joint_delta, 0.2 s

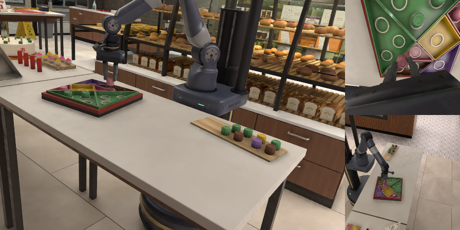R joints 31 36 89 0 56 -57, 443 -228 920, -1 1 -100, 43 -90 -1, 31. Torso joints 491. Base. Camera 1285 745 1269, -75 -55 -36, -62 78 11

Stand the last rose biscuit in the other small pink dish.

R528542447497509474495
